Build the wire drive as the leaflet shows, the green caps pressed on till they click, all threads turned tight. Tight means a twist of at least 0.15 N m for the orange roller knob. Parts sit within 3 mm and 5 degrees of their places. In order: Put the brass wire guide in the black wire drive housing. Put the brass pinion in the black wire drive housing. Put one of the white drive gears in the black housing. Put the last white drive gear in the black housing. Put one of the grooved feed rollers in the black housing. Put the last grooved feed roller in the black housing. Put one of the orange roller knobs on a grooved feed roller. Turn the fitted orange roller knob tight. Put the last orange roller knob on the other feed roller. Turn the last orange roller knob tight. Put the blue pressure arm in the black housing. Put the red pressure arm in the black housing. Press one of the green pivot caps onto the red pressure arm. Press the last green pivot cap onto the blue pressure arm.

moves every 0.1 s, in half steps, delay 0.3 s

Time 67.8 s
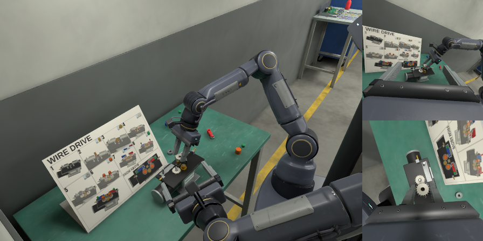C536 R497677435472594479439500579037e580603484 L501630370467521592589474538110e592585322

R505508503
hold
hold
hold
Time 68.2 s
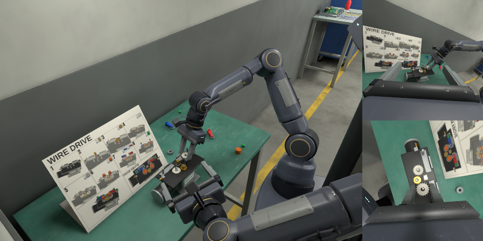C536 R501680440474594478437501578037e583603487 L501630370467521592589474538110e592585322

hold
R502500499501498502500
R502502499501496502500
R503506500
R501510502
R501516502
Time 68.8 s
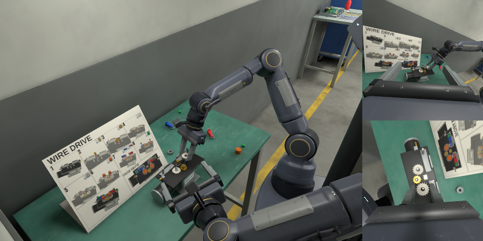C536 R501681440473594478436500577037e583603487 L501630370467521592589474538110e592585322

R502520499
R502520499
R503518500
R503516500
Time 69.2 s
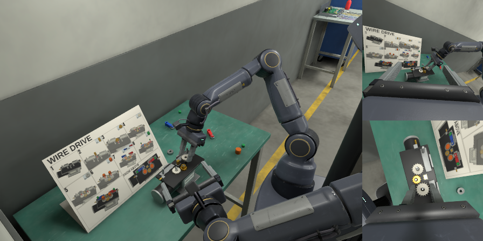C536 R501683440474594478436500577037e583603487 L501630370467521592589474538110e592585322

R503512500
R502506499
hold
hold
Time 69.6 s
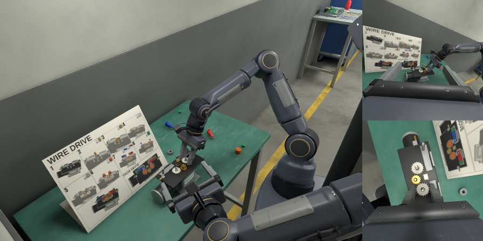C536 R501687440474594478436500577037e581605488 L501630370467521592589474538110e592585322

hold
R503498500500500500510
R503498500500500500507
hold
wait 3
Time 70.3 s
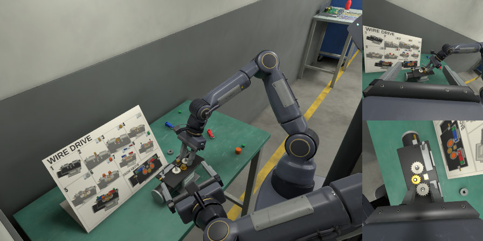C536 R501688440474594478436500577037e581605488 L501630370467521592589474538110e592585322

hold
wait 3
R500486500
R501472502
R501458504
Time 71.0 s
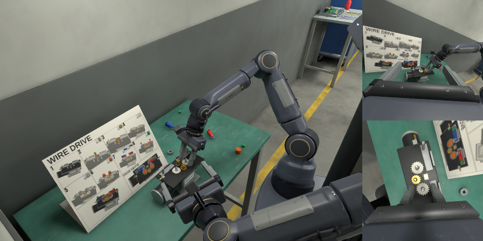C536 R501688440474594478436500577044e581605488 L501630370467521592589474538110e592585322

R502454512500504500500
R500460534500514500500
R501472562500526500500
R500488589500540500500
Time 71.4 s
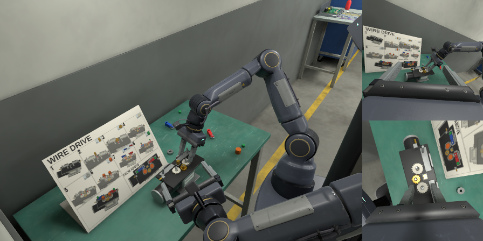C536 R501682441474594478436500577044e583604488 L501630370467521592589474538110e592585322

R500502611500552500500
R498514625500562500500
R499520632500568500500
R501526633500570500500
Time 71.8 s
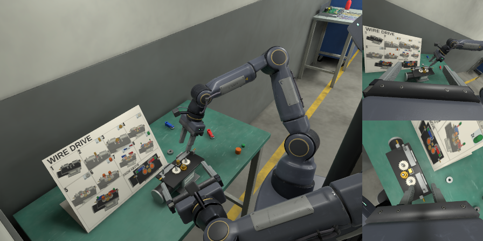C536 R501677452471594483450500586044e589601488 L501630370467521592589474538110e592585322

R502532632500570500500
R502538629501566502500
R502542629501566502500
R503544618501560502500
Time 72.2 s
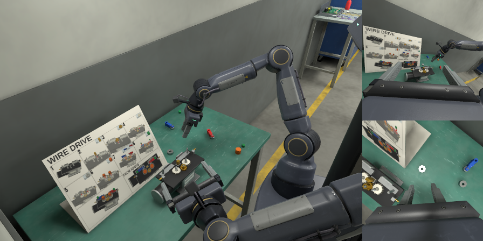C536 R500682481466594499500501600044e593600489 L501630370467521592589474538110e592585322

R504546607502554499500
R503540584502542499500
R503536566500530500500
R502532546501520502500
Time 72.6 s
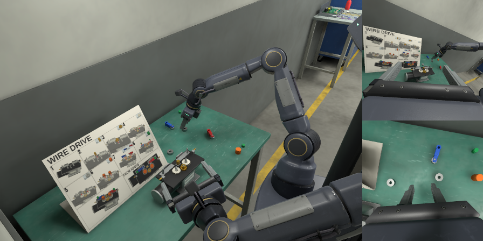C536 R501691507469594514544501590044e590603491 L501630370467521592589474538110e592585322

R503528531503512500500
R500520516
R501516507
R501508502
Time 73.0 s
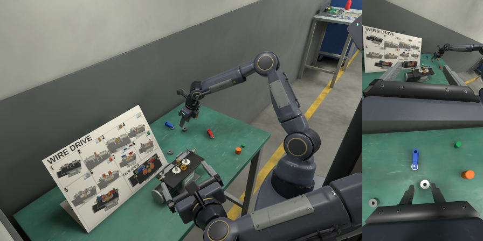C536 R501699520473594520561500579044e586607494 L501630370467521592589474538110e592585322

hold
hold
hold
hold
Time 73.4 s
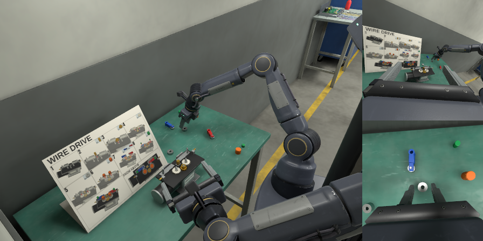C536 R501702522473594521562500579044e584609495 L501630370467521592589474538110e592585322

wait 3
R499502498
R499508498
R499516498
R502520499
R502522499
R503520500498500501463
R503514500
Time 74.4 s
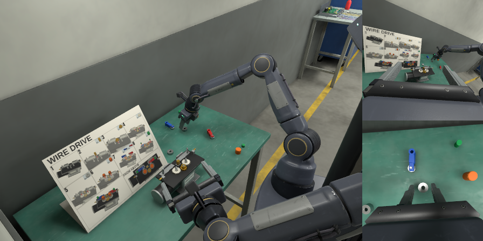C536 R501703522473594522562500579044e583610495 L501630370467521592589474538110e592585322

R502508499500500500500
hold
R502500499
hold
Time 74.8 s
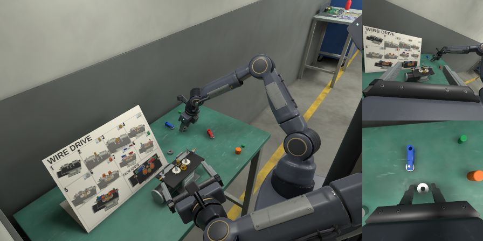C536 R501708522473594521562500579044e582612496 L501630370467521592589474538110e592585322

R503498500500500500490
R503498500500500500490
R502498499500500500490
hold
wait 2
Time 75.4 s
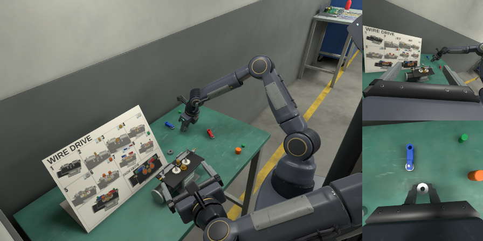C536 R501709522473594521562500579029e582612496 L501630370467521592589474538110e592585322

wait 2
R500486497
R501470492
R501450473500492500500
R503434451500482500500
R501426421500466500500
R500428401500452500500
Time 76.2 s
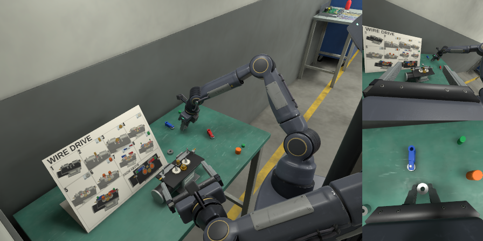C536 R501705520473594521561500579029e582611495 L501630370467521592589474538110e592585322

R499436385500442500500e533468477
R501442378500438500500
R502450372500436500500
R502456370499434498500
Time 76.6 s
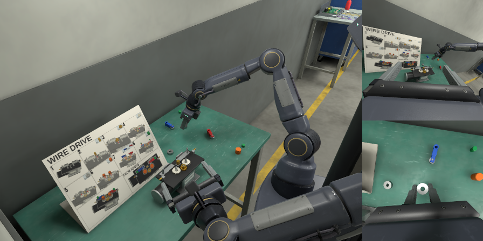C536 R500691503468594513538500593029e589604491 L501630370467521592589474538110e592585322

R504462366497430500500
R505468367497430500500
R505476370498434501500
R504484384500442500500
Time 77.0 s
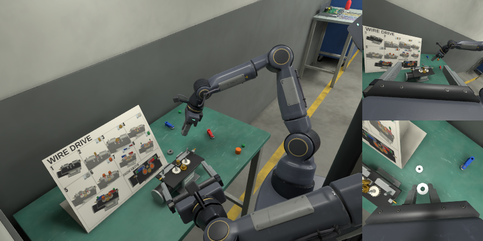C536 R500682480466594500498499600029e594599488 L501630370467521592589474538110e592586322

R504492400500450500500
R503498424500464500500
R504506446498476501500
R504512462498486501500
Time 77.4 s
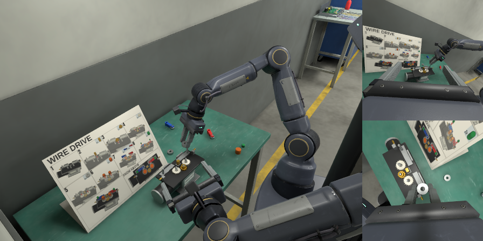C536 R501677454470594484453500588029e590600488 L501630370467521592589474538110e592586322

R503516476
R502514487500498500500
R500508497
hold
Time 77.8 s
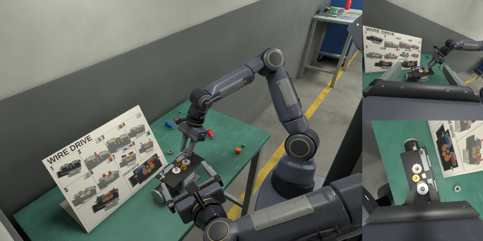C536 R502678441473594478436500577029e585602488 L501630370467521592589474538110e592586322

hold
R503498500
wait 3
R503500500
R503502503
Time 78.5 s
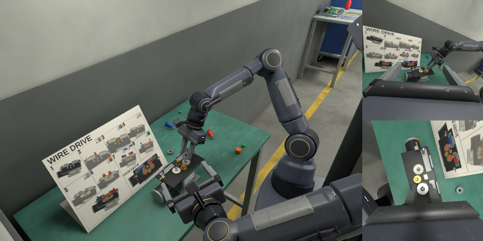C536 R502680440474594478436500577029e584603487 L501630370467521592589474538110e592586322

R503506503
R503510500
R502514499
R502518499
R503520500
R503518500
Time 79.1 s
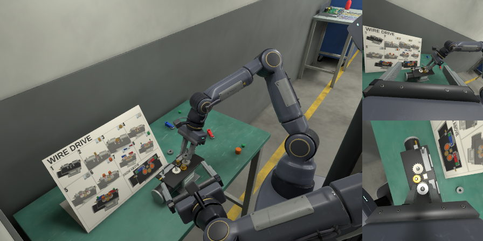C536 R502682440473594478436500577029e584603488 L501630370467521592589474538110e592586322

R503516500
R502512499
hold
hold
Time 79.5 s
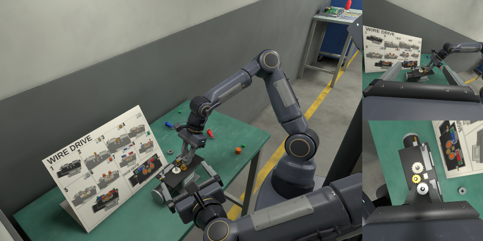C536 R502686440474594478436500577029e582604488 L501630370467521592589474538110e592586322

hold
R503500500500500500510
R503500500500500500507
hold
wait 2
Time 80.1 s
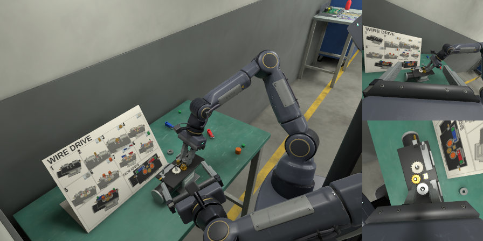C536 R502687440473594478436500577029e582605488 L501630370467521592589474538110e592586322

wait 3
R501486502
R501474502500500500510
R500462503
R498458507500502500500
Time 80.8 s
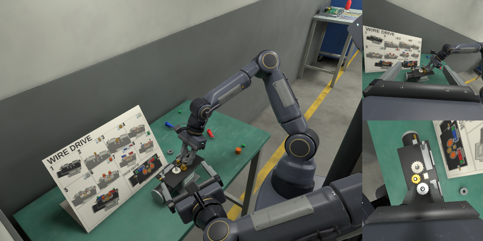C536 R502687440474594478436500577036e582605488 L501630370467521592589474538110e592586322

R490466522500512500500
R483482538500524500500
R471500559500540500500
R463514576500552500500
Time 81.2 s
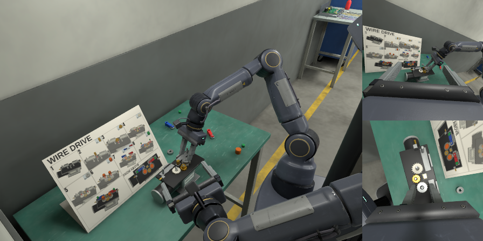C536 R501681441473594478436500577040e584603488 L501630370467521592589474538110e592586322

R456532587500560500500
R453546595500566500500
R457552589501562502500
R465554577501554502500
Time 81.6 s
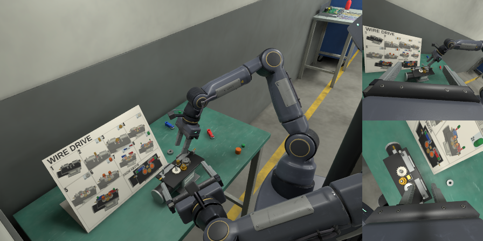C536 R495680452469594485458500591046e584603487 L501630370467521592589474538110e592586322

R475552558501540502500
R482548541501528502500
R489542528500516500500
R492532515500508500500
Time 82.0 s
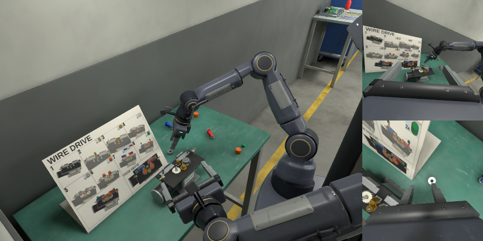C536 R487689469466594498496500600046e577606487 L501630370467521592589474538110e592586322

R498524507
R501516502
R503508500
hold
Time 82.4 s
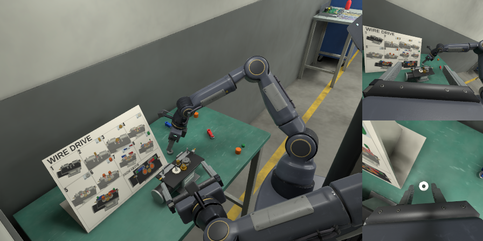C536 R483700477466594504514500599046e572610487 L501630370467521592589474538110e592586322

hold
hold
R500502500
R500508500
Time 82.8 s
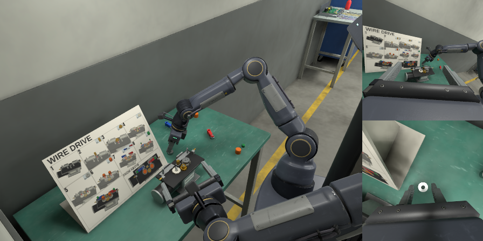C536 R483702477466594505514500599046e571611487 L501630370467521592589474538110e592586322

R500516500
R502520499
R503522500e488504495
R503520500500500500462e490504495
R502514499
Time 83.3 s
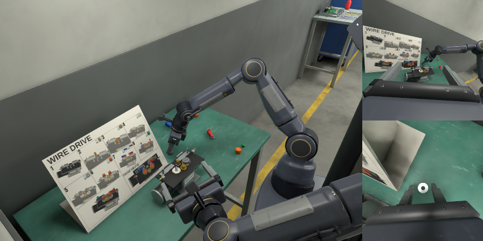C536 R483705477466594505514500599046e571611488 L501630370467521592589474538110e592586322

R502508499
hold
hold
R503500500500500500490
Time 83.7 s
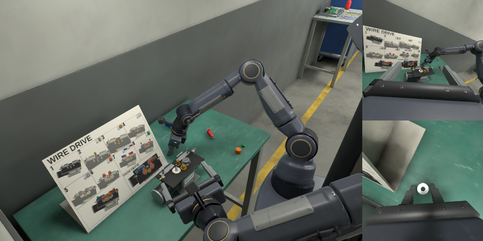C536 R483708477466594505514500599032e569612487 L501630370467521592589474538110e592586322

R503500500500500500490
R503500500500500500490
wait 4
R502490499
R502476496
R503450485501496502500
R507432468501490502500
R510422447500480500500
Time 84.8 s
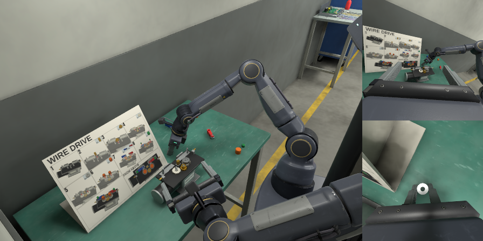C536 R483708477467594505514500599029e569612487 L501630370467521592589474538110e592586322

R513424431500472500500
R515430419500466500500
R516440413500464500500
R517450412500464500500
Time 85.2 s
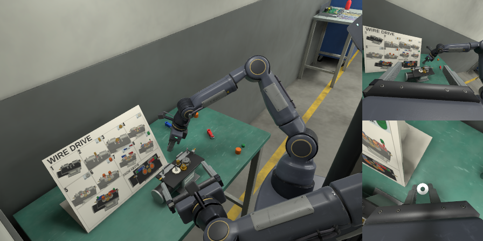C536 R484698473466594504510500600029e573607485 L501630370467521592589474538110e592586322

R517456409499462498500
R518464414499464498500
R517470418498466501500
R515480425498470501500
